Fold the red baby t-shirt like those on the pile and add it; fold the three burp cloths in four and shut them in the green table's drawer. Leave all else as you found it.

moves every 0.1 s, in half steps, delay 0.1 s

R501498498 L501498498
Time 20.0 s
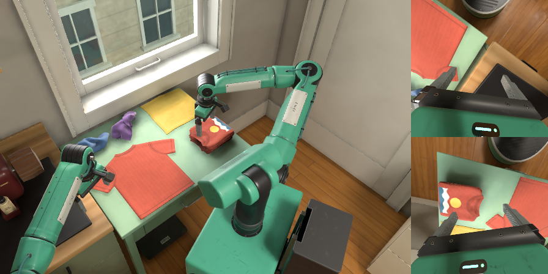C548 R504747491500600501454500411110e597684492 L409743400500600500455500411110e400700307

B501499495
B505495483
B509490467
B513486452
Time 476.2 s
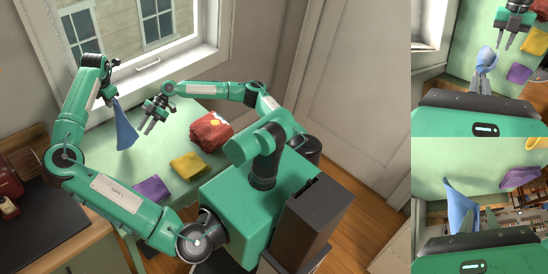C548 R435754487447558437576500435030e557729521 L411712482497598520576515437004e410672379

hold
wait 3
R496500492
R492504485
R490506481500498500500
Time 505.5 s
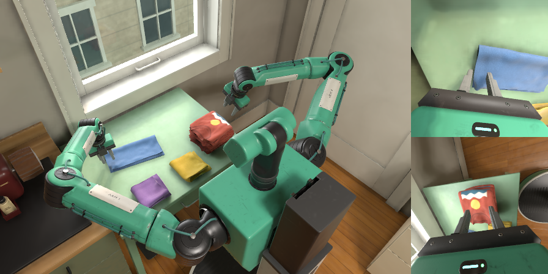C548 R529741510480595523562531427044e631687513 L397784471510599505589489544033e401699380

hold
hold
L500504497
L500512497
L498516499
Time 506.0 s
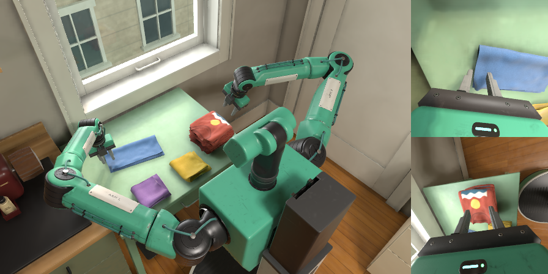C548 R529741510480595523562531427044e631687513 L397785471510599505589489544033e401700380

L500514500
L501514498
L500514497500500500495
L501508498501500498500
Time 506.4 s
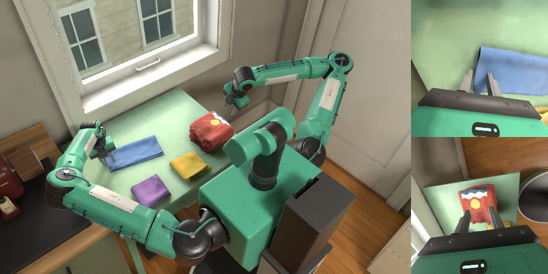C548 R528741510480595523562531427044e631687513 L396788471510599505589489544033e401701381

L504502498503500497494
L506502499
L506502499501500498495
L507502501500500497500
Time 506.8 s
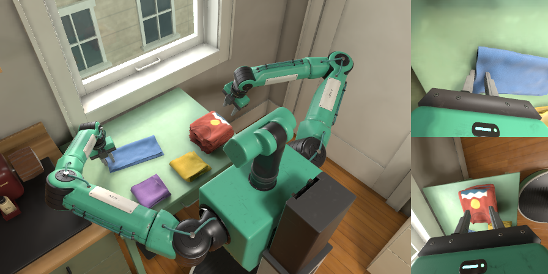C548 R529741510480595523562531427044e631687513 L397789472512599506589487544023e401702380

L506502499501500496495
L507502501
L504502501501500498493
L506502502503500497493
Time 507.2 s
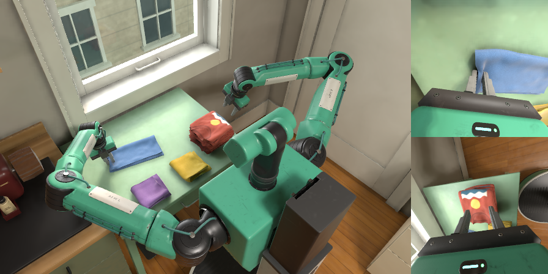C548 R528741510480595523562531427044e631687513 L398788472514599507589484544008e401703380

L506502499
hold
hold
hold
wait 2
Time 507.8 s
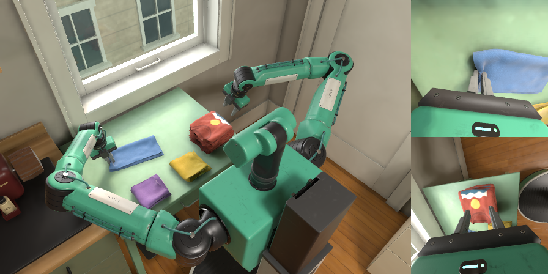C548 R529741510480595523562531427044e631687513 L399788473515599508588483544008e400703380

L498498496497500503500
L492492494496500505500
L488488493496500507500
L485488490497500510500
L482490487495500509500
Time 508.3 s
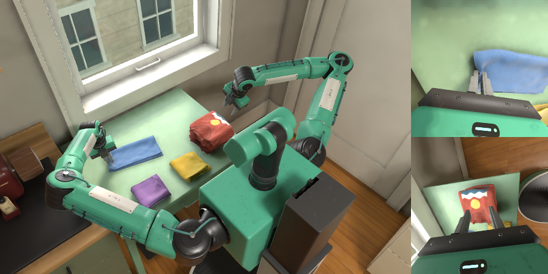C548 R529741510480595523561531427044e631687513 L398787472513599506589486544007e401702380

L477492486495500509500
L475492487495500509500
L475492487495500509500
L477492486495500509500
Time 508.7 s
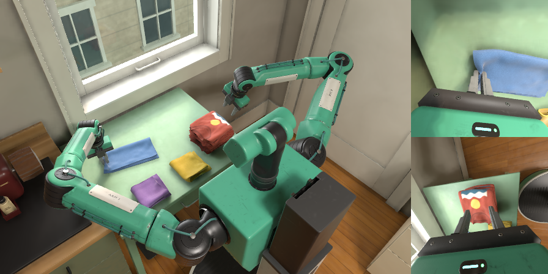C548 R528741510480595523562531427044e631687513 L393786469505600502590494544007e401700380

L483490489496500507500
L494486495498500506500
L503480500498500506500
L509474502498500506500
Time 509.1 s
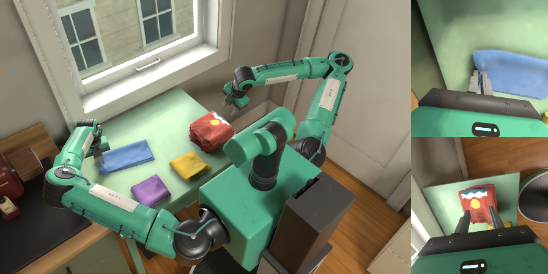C548 R528741510480595523562531427044e631687513 L389784468500600500590500544007e401698380

L513470503499500504500
L517472504498500506500
L518470507496500507500e515476520
Re496494499 L524468509495500509500
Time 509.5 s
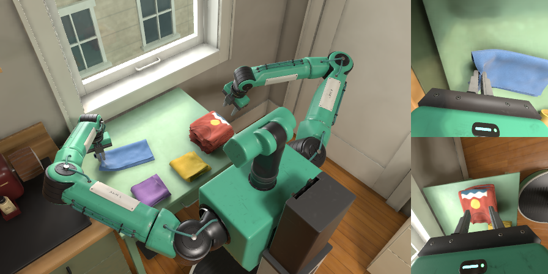C548 R528741510480595523562531427044e631687513 L391778469496600498590505544007e403694381

L528470510494500510500
L529472512494500513500
L529476512494500513500
L533480514493500515500
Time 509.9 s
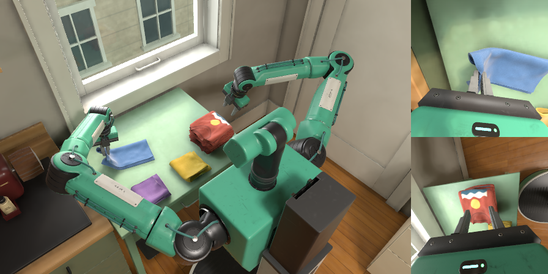C548 R529741510480595523562531427044e631687513 L397772472488599494589514544007e406687386

L535484514492500516500
L537484515490500518500
L538488516489500519500
L538490516491500521500e534496549
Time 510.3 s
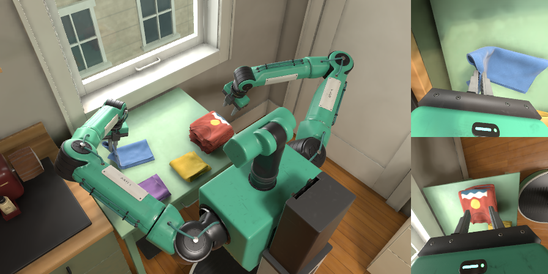C548 R529741510480595523562531427044e631687513 L404768475476596488586527543007e412683394

L538494516491500521500e528510547
L537500515489500522500e533512551
R500498497 L537506515489500522500e543506557
L537512515489500522500
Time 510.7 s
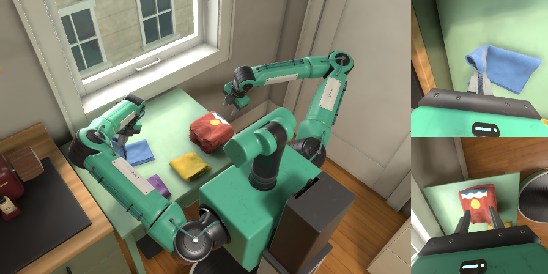C548 R529741510480595523562531427044e631687513 L413767479461590481581544540007e419682404

L537516515489500522500
L534520513489500522500
L531522513489500522500
L527522512492500519500
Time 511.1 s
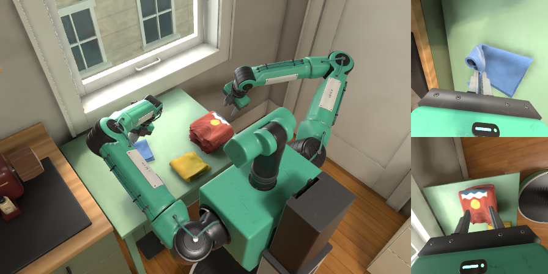C548 R529741510480595523561531427044e631687513 L421771483447580474572560535007e430684416

L526522509492500516500
L522522508493500515500
L520524507494500513500
L510514503
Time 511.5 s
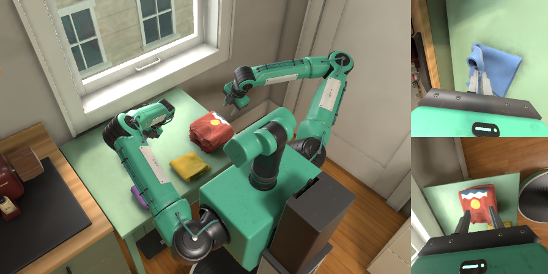C548 R529741510480595523561531427044e631687513 L426776486437571469564571531006e439689425

hold
L500498497
hold
hold
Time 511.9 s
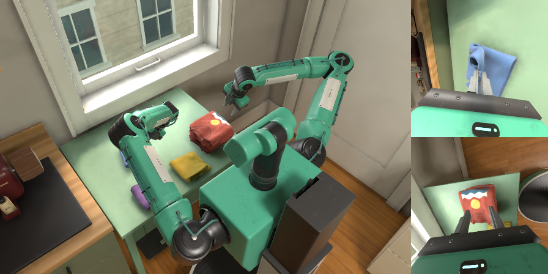C548 R529741510480595523561531427044e631687513 L427778487434568468561573530006e441691427

L507504501496500505500
L512508502495500509500e516528518
L515510504495502512500e516536521
L513510503495500512500e516536518
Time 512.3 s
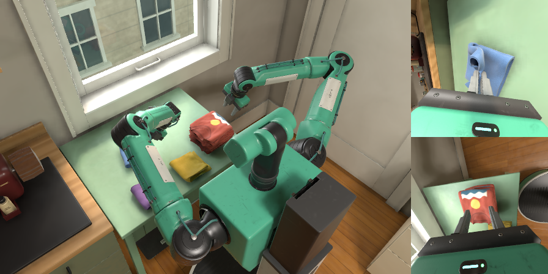C548 R529741510480595523561531427044e631687513 L429779487432565466559576529006e443694429

L514512502495500512500
L514510502495500512500
L513508503493500512500
L513508503494500510506
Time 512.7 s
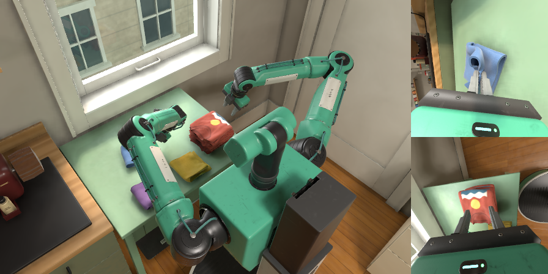C548 R529741510480595523562531427044e631686513 L432782488427558464552581526006e447699433

L507504501498500506500
L498494496500500503511
L494490495
L498490496
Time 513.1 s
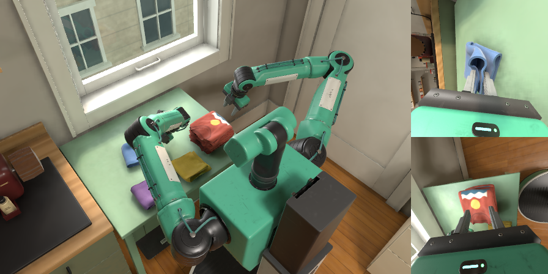C548 R529741510480595523562531427044e631686513 L433783489424553462548585523020e450702435

L507492501
L515496504501500498500
L519498505502500494500
L518496507502500494500
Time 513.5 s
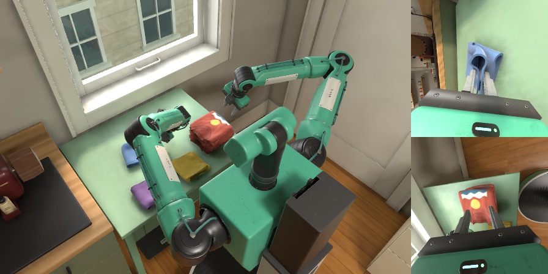C548 R529741510480595523562531427044e631686513 L435782490424553463548585524021e451701435

L516494506504500493500
L516492506505500491503
L515488504506500490500
L513484503507500488503
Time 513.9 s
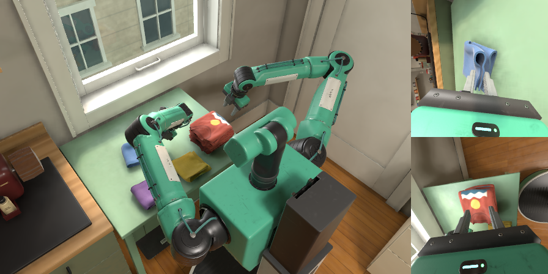C548 R529741510480595523561531427044e631686513 L438781492427559464553581526023e451700435

L512476502508500484500
L510470503508500481504
L510466503511500478500
L509466502511500478500
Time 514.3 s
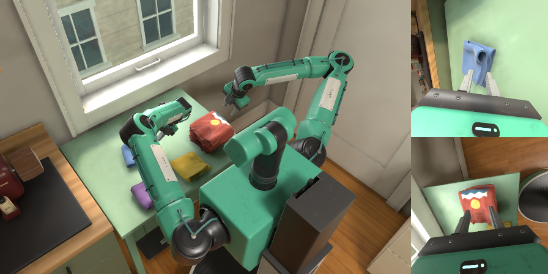C548 R529741510480595523562531427044e631686513 L441776493435569468562573530030e447695432

L504476498507500485500
hold
hold
hold
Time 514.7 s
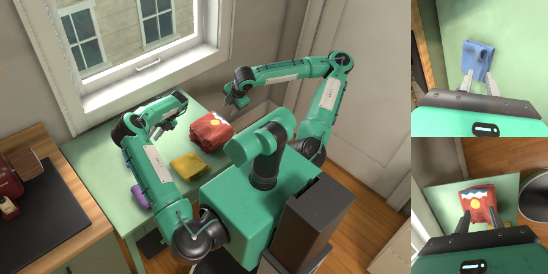C548 R529741510480595523562531427044e631686513 L442772493443577472569564534030e443691429

hold
hold
L498500496
hold
hold
